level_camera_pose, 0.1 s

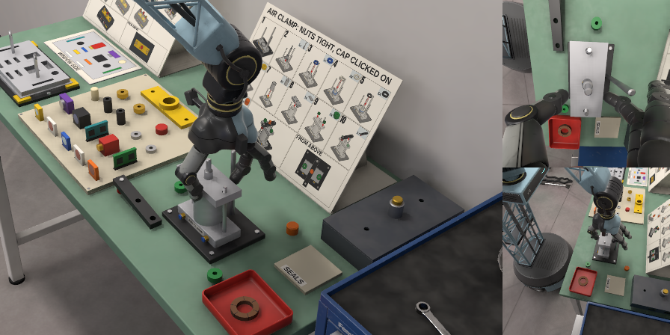R -32 848 1095, -7 99 10, 81 -1 59, 62, tips 0 -43 175, 30 111 168, 0 42 177, -30 101 173. Base. Camera 981, 2 60 80, 100 -4 0
R492712524493599510581499559062t500500500i500500500m500500500r500500500 B500500500

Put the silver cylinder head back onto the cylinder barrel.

R492712524493599510581499559067t500497501i500509493m500502501r500518489
